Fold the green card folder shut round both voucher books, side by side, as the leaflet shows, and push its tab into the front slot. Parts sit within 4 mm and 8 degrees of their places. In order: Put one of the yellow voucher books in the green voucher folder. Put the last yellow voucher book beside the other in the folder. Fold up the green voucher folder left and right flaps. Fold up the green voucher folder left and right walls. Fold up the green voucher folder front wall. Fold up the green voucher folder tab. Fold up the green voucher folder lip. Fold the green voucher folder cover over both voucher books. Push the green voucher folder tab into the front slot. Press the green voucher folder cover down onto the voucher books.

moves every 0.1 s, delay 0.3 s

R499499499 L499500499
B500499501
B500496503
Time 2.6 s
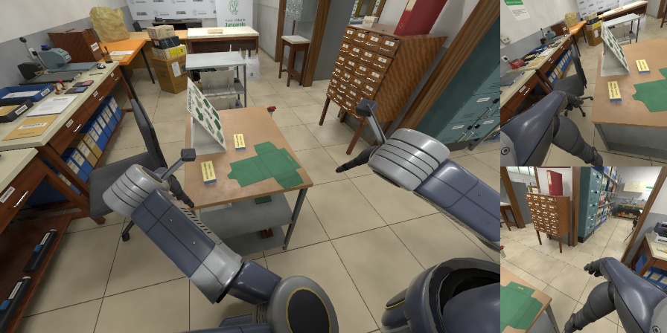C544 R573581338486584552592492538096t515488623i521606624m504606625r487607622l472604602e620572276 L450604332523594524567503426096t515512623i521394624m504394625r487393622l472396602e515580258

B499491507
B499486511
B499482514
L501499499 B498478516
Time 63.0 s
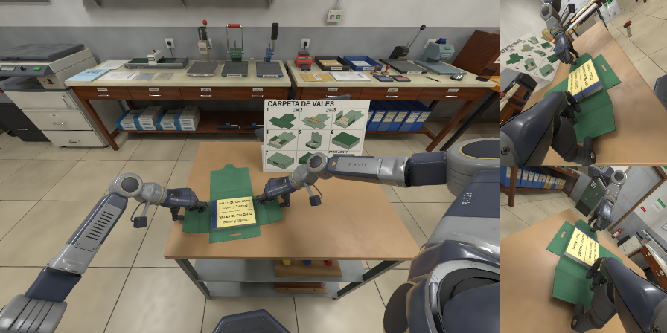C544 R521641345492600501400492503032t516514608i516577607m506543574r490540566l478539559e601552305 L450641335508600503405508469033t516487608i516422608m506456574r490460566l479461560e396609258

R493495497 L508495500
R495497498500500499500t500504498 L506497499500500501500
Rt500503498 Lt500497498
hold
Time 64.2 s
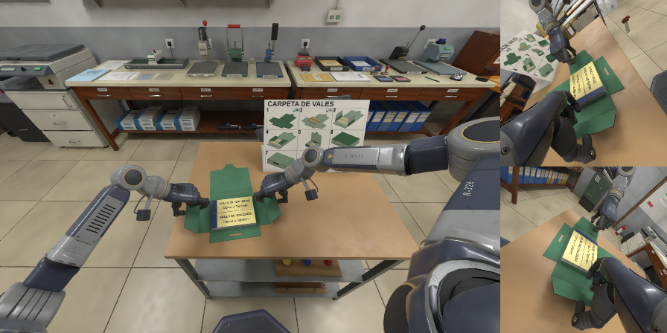C544 R519637345497600501400497503029t516517606i516577607m506543574r490540566l478539559e598546307 L452637335502600501405503468029t516483606i516422608m506456574r490460566l479461560e395606262

R487496497t500500499 L514497501
R487497497t500500499 L514498501
R487499497t500499500 L513500501t500500499e502499506
R488500497 L511501500t500501500e501499505
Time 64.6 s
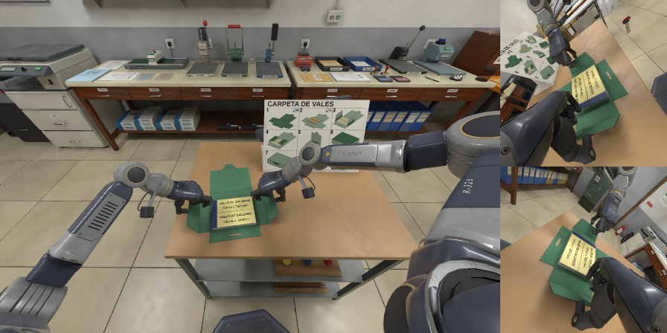C544 R516634345497600501400497503029t516517606i516577607m506543574r490540566l478539559e596543308 L455634336502600502405503468029t516483607i516422608m506456574r490460566l479461560e396605265

R492499498 L508498500500500499500e501499504
R496498498 L505498499t500502500
R498499498
Rt500499500
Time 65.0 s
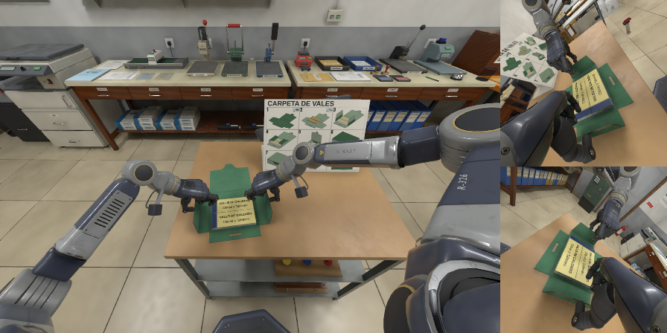C545 R511633343497600500400497503029t516517607i516577607m506543574r490540566l478539559e593542309 L461633336503600501405503469029t516483607i516422608m506456574r490460566l479461560e397604267

Lt500501500
hold
R499500499500500502500 L502499499501500498500
R497500498500500505500 L504499500502500495500
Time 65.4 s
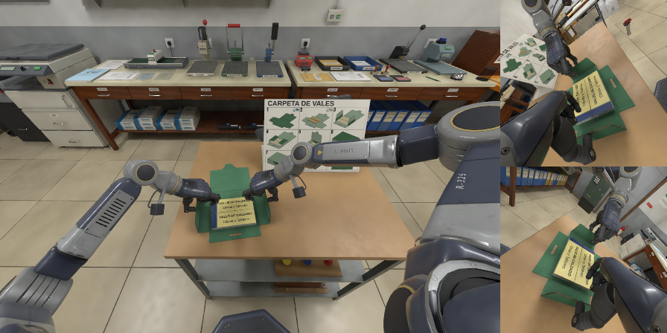C544 R510633343497600500400497503030t516516607i516577607m506543574r490540566l478539559e593542309 L461633336503600501405503469030t516484607i516422608m506456574r490460566l479461560e397604267

R494500498500500508500 L506500500503500492500
R492500498500500511500 L508501500503500490500
R490501498501500513500 L510502500504500488500
R490502498501500514500 L510502500504500487500
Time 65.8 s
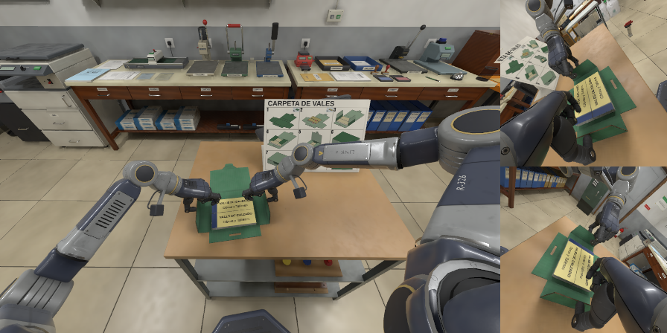C544 R509633343491600500400491503030t516516607i516577607m506543574r490540566l478539559e596546309 L463633336508600503405509469030t516485607i516422608m506456574r490460566l479461560e398607265

R491503498501500514500 L510503500504500487500t500499500
R491504497501500513500 L509504500505500487500
R492504497500500512500 L508504500504500489500
R495504498500500510500 L505504500503500492500
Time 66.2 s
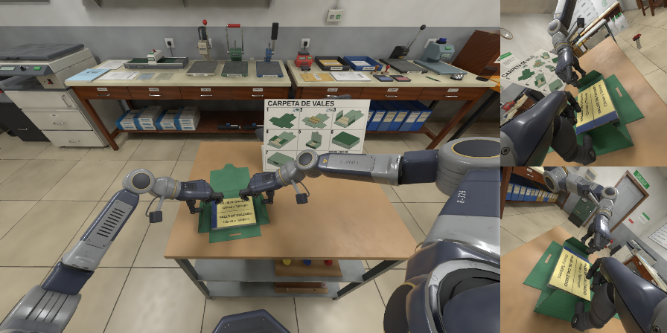C544 R503633343469595501405469502030t516516607i516578607m506543574r490540566l478539559e602562305 L468633337529595509410530470030t516485607i516422608m506456574r490460566l479461560e402614259

R497502499500500506500 L503503500502500495500
hold
Lt500500499
hold
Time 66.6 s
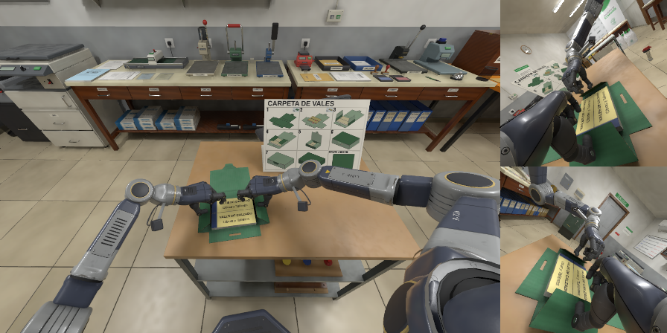C544 R500635342457590501410457502030t516516607i516578607m506543574r490540566l478539559e604574301 L471635338540590514414543472030t516484607i516422608m506456574r490460566l479461560e407619255

Rt501501500
Lt500501500
R501499499 L499498499
R503497499 L497497498
